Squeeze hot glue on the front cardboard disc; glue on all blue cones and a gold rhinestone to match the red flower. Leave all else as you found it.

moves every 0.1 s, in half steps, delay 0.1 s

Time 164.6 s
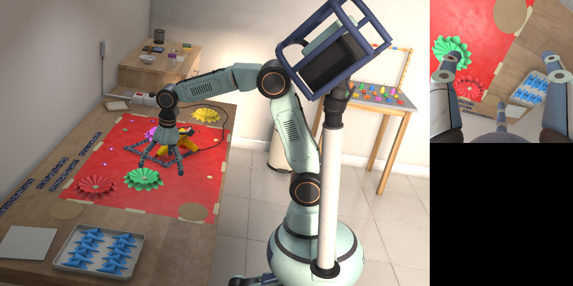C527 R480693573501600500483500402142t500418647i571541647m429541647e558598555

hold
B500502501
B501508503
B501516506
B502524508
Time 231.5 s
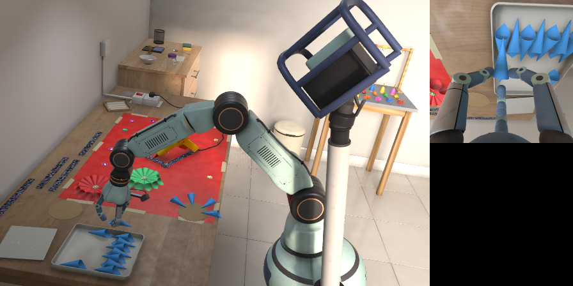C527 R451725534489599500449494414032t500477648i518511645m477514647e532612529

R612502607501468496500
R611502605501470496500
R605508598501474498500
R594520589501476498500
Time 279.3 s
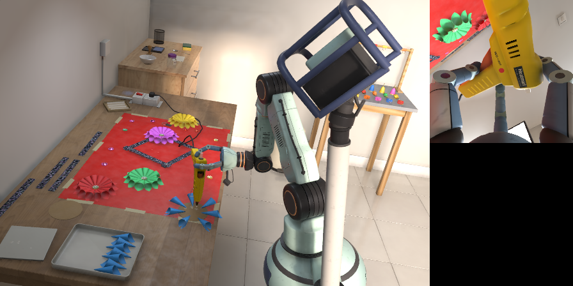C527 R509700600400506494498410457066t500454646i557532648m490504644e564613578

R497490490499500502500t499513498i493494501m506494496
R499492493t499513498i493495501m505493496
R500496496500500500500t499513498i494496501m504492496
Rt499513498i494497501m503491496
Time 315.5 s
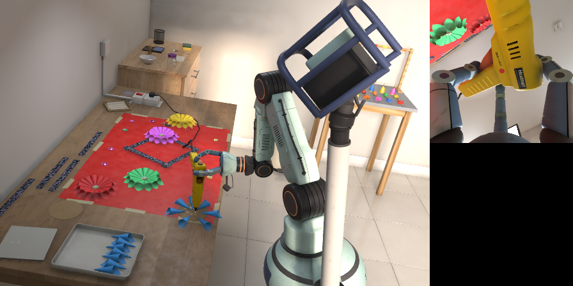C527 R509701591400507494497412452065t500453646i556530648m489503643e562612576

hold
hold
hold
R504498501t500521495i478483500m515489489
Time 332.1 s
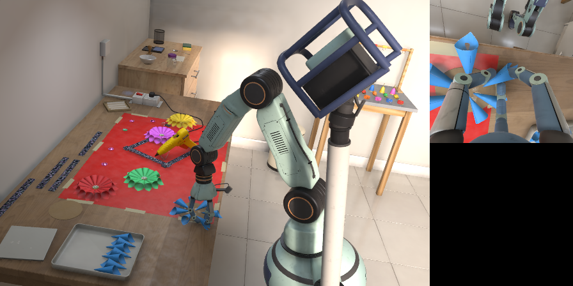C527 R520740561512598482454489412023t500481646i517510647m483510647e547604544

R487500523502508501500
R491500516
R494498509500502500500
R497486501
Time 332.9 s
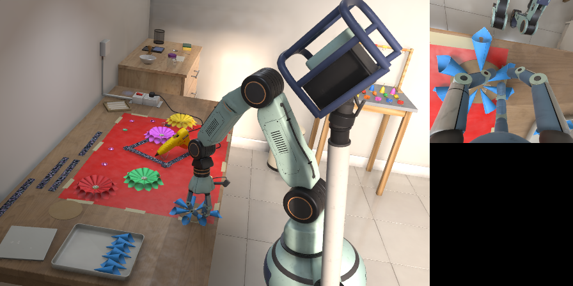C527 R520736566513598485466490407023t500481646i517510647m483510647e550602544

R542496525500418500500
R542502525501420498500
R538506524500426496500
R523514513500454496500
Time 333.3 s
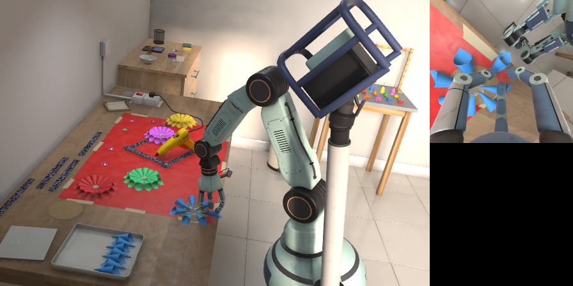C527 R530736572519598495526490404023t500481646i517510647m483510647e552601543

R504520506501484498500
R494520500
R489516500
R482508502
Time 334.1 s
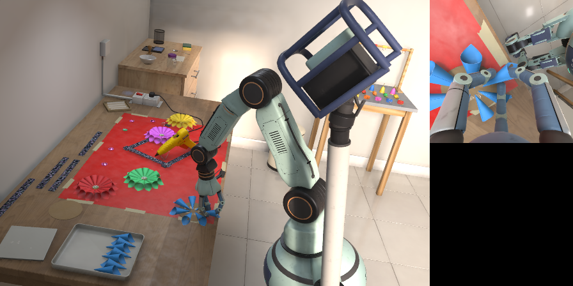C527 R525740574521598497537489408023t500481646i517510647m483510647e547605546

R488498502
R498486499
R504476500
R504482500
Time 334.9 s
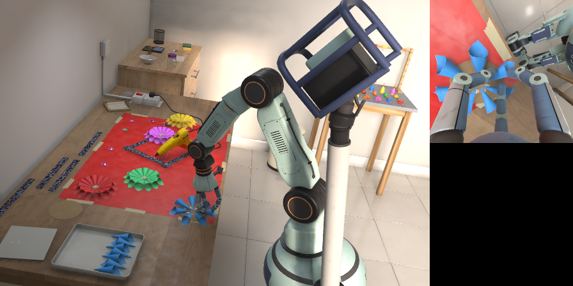C527 R524736574521598497536489407023t500481646i517510647m483510647e549603544

R499478497500504500500
R489462489504520500500i496497500
R475452481509540499500t500501500i498499499m502499499
R454460464515568495500t500504498i494497497m506497497
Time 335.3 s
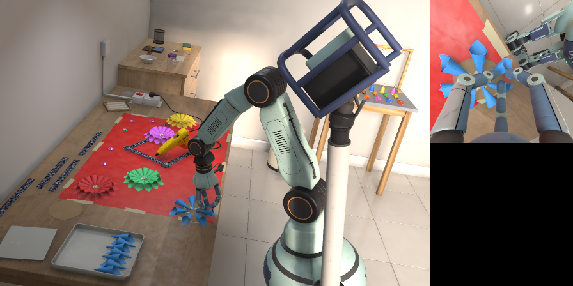C527 R522730572521598497525492404014t500485646i514507647m487507647e552600541

R436476451519590495500t500499500i499500500m501500500
R431490447522600494500t500503499i496498499m504498499
R435496448522604494500t500505498i494497497m506496497
R438500451524606494500t500508497i491495495m510494495
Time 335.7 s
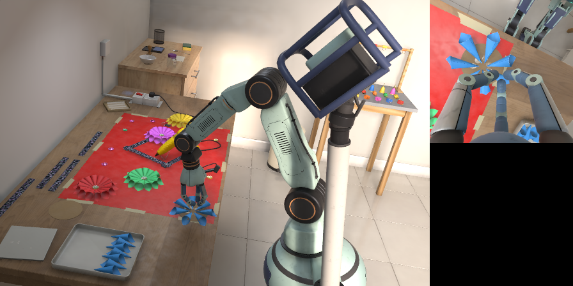C527 R509725562524597497460508409008t500487646i511506646m490506646e548602537

R441502453526604495500t500497501i502501501m498501501
R444500456526602495500t500496502m495503503
R446500457526604495500i504503503
R448502458526604495500
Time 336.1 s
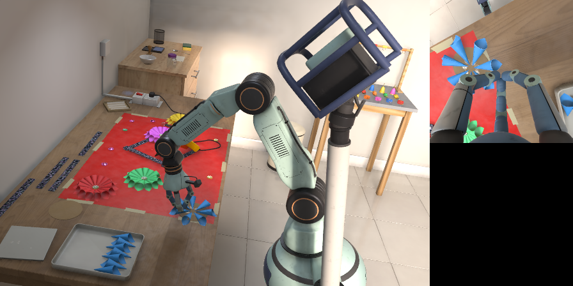C527 R496725552526596497409524467007t500487646i510506645m491505646e540607535

R447500460526602493500
R447500460528602494500
R446502457530604495500
R446500457530600495500
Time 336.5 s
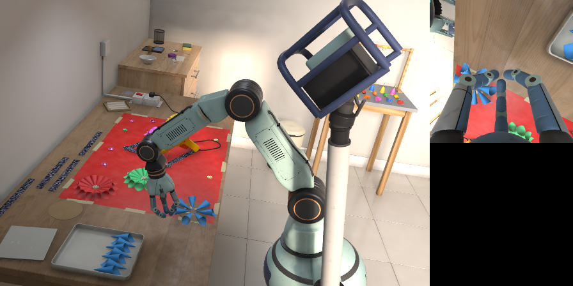C527 R484726543529596497415527545010t500486646i511507646m489506647e533612532

R444500456530602495500
R442502456530600495500
R441502453531600493500
R436502449533602494500
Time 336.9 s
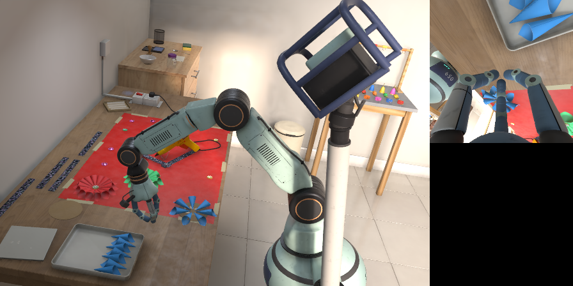C527 R472726533532595497473512595010t500486646i511507646m489506647e524621528

R435508448535600494500
R438522450532592495500
R446536457527582496500
R467534474516552498500
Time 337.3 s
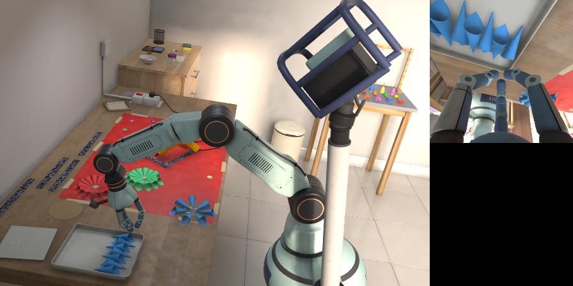C527 R458729522534594497542488590010t500486646i511507647m489506647e514634524

R490522492507522499500
R500510500
hold
hold
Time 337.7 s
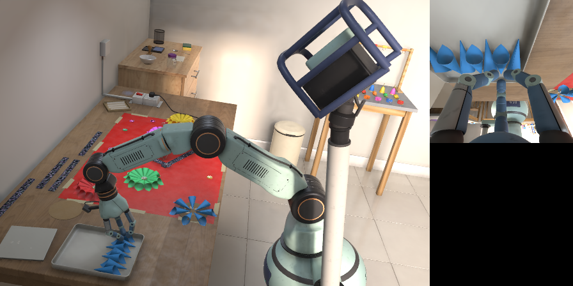C527 R455733520535594496556482581010t500486646i511507647m489506647e513638523

hold
R504510501499500502500
R504522501
R497516501
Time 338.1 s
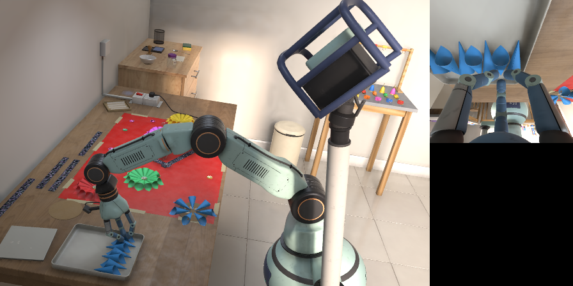C527 R456736520534594496557483581010t500486646i511507647m489506647e513638523

R491506501
R484500502
R480500503
R477500504
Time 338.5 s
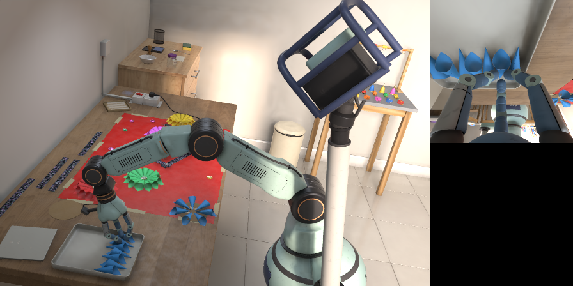C527 R453736521534594496556483581010t500486646i511507647m489506647e511641524

R478500502
R482500502
R487502501
R493500501
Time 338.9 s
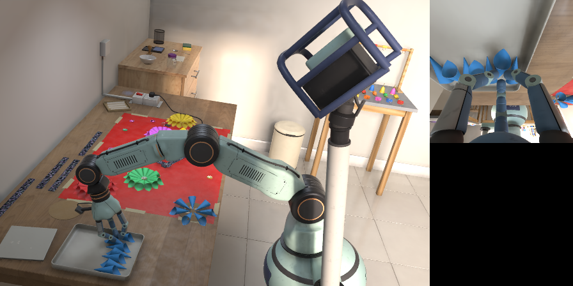C527 R449736521534594496556483581010t500486646i511507647m489506647e509646524

R497500501
hold
hold
hold
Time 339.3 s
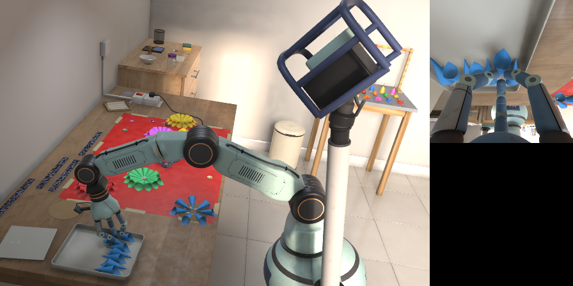C527 R448736521534594496556483581010t500486646i511507647m489506647e509646524

hold
hold
R500494500t500488500i511506500m489507500
R500486500500504504500t500487500i512507500m488507500
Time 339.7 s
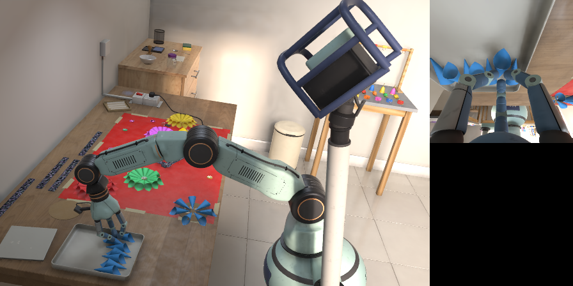C527 R448736521534594496556483581013t500485646i513508647m488507647e509646524

R498480499504518517500t500488500i511506500
R496478499506528524500
R498490499503522519500
R498504499501510509500
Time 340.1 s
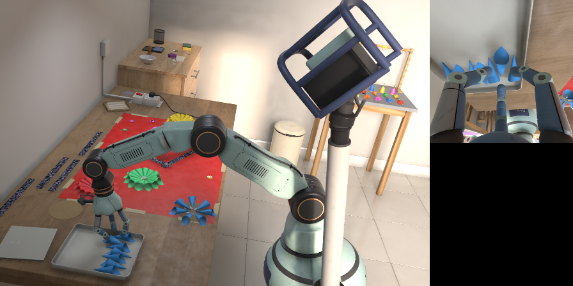C527 R447732521521598495570489571037t500473646i523513647m477513647e514635524

hold
hold
hold
R495512502500498500500
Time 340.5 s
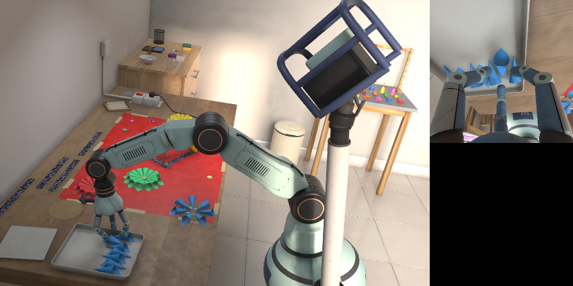C527 R447733521520598494571490570038t500473646i523514647m477513647e514635524

R492524503500496500500
R495526502
R500522500
R500516500
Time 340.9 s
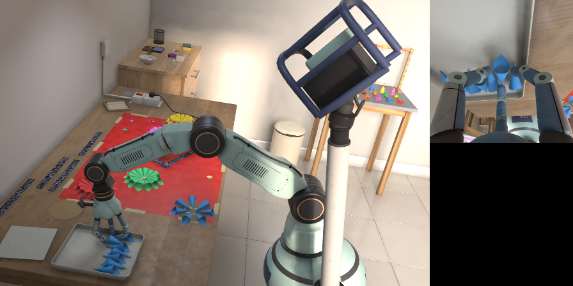C527 R446738521520598495569490571038t500473646i523514647m477513647e512638524

R500508500
R500504500
hold
hold
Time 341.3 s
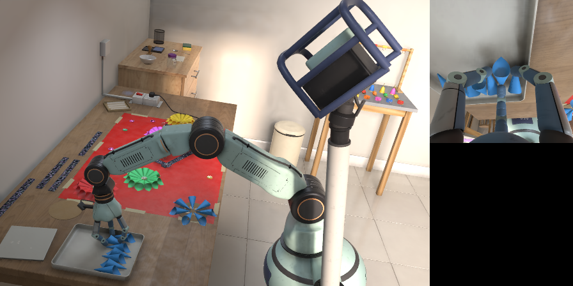C527 R446739521520598495569490571038t500473646i523514647m477513647e512639524

hold
hold
hold
Rt500502501i499499501
Rt500502500i497498499
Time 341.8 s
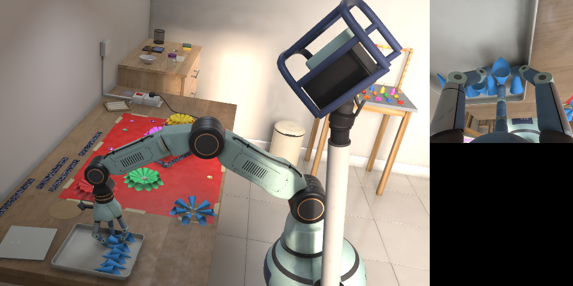C527 R446739521520598495569490571038t500473646i523514647m477513647e512639524

Rt500502500
Rt500502500i496498499
Rt500502500i497498499
Ri497498499
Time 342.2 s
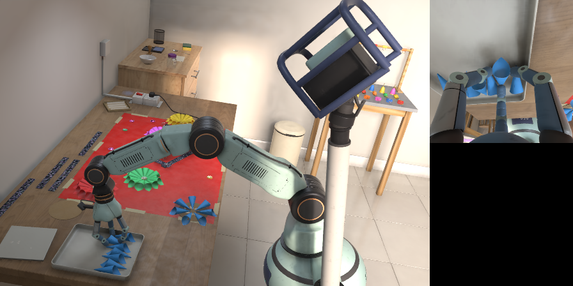C527 R446739521520598495569490571035t500474647i521513646m477513647e512639524

Rt500502500
hold
hold
R500492500i499498499
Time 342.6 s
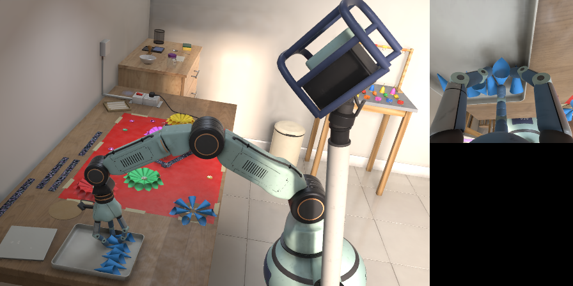C527 R446739521520598495569490571034t500475647i520513646m477513647e512639524

R500480500
R502464501
R505452504500504500500
R525448525502514501500
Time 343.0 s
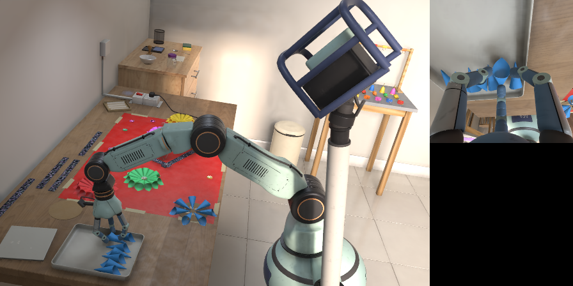C527 R446734521520598495570490571034t500475647i520513646m477513647e514635525

R547454551504526501500
R571468576503540503500
R588486593505550504500
R599496604505560504500
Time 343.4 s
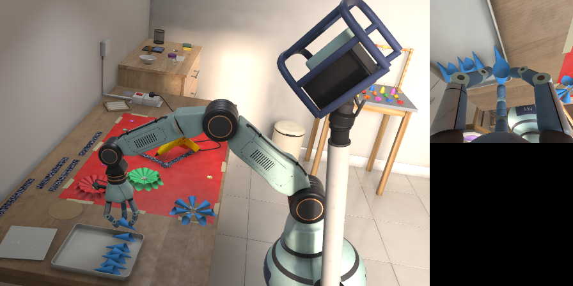C527 R458725534516598493585490552034t500475647i520513646m477513647e526619532

R600498606503566503500
R602498607501570503500
R602500607501572503500
R603500610499574502500
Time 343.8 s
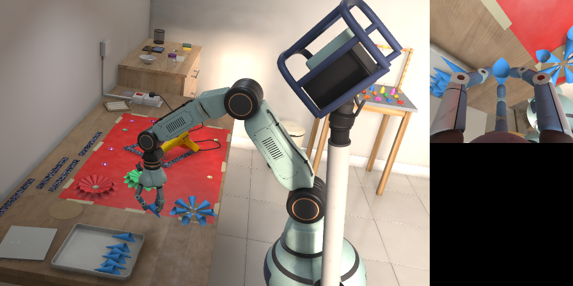C527 R481725557507599488600493503034t500475647i520513646m477513647e541607540

R600500606497572501500
R600500606496570499500
R599502604496564499500
R593508602496558499500
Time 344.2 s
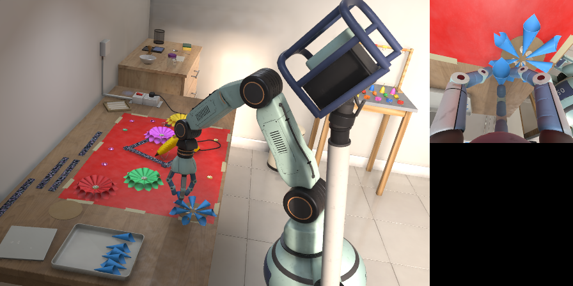C527 R503725581498599483587493450034t500475647i520513646m477513647e551603549

R581518588496548499500
R555538561496536499500
R529554531497524497500
R510546513499514497500
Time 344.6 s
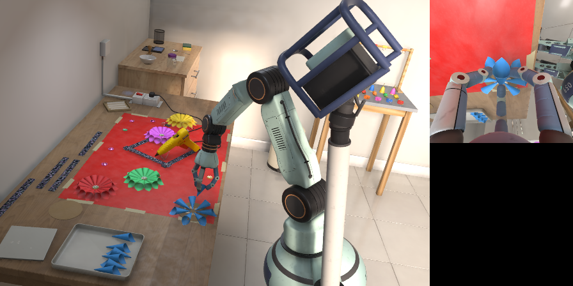C527 R518731597493598481565491425034t500475647i520513646m477513647e553606559

R502526505
R500510500
hold
hold
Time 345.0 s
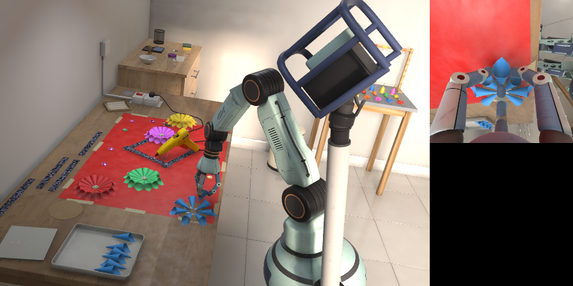C527 R519736598493598481562490422034t500475647i520513646m477513647e551608560

hold
R498508499
R498516499
R498518499499502502500
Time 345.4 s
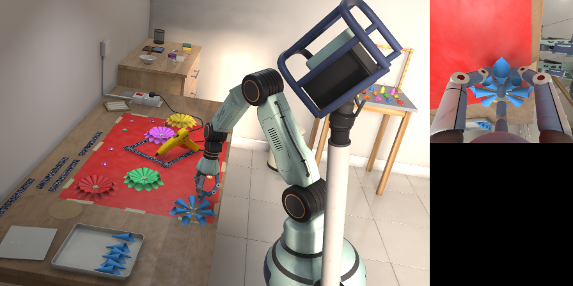C527 R519738597493598482562490422034t500475647i520513646m477513647e551609561

R498514499
R500508500500500500500
hold
hold
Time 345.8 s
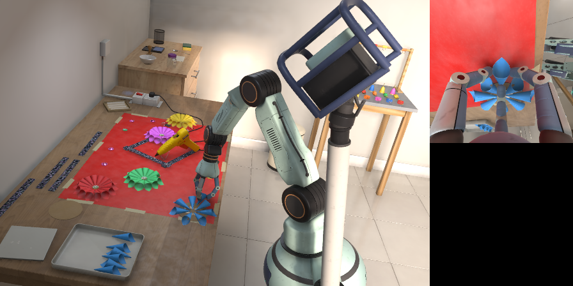C527 R518740597492598481562490422034t500475647i520513646m477513647e550610562

hold
hold
hold
hold
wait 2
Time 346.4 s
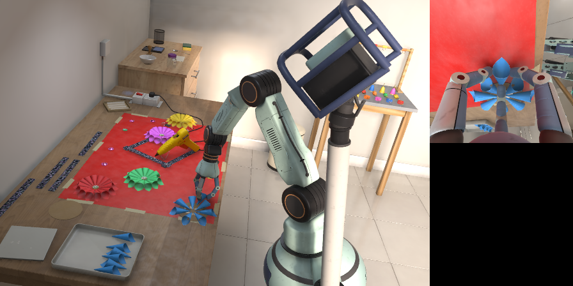C527 R519740597492598481562490422034t500475647i520513646m477513647e550610562

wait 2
Rt500501500i499499500
Rt500501500i500499500
Rt500498500i502501500m498501500
R500498500m499500500
R500490500t500498500
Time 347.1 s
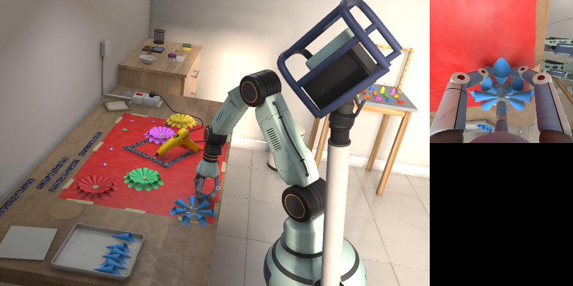C527 R519740597492598481562490422036t500474648i521513646m476513647e550610562

R500478500t500498500
R500466500t500499499
R501464498t500500499i501500501
R500478500
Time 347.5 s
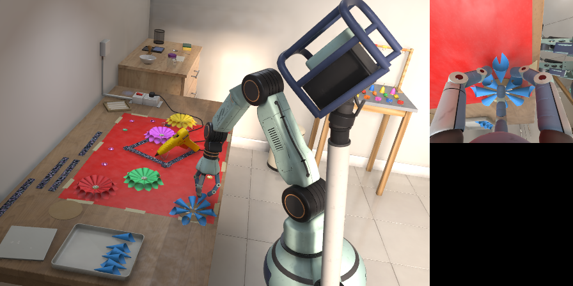C527 R519734597492598482562490422038t500472647i522514646m476513647e553606559

R500492500
hold
hold
R499492497500498500500t500506500i495497500m506497500
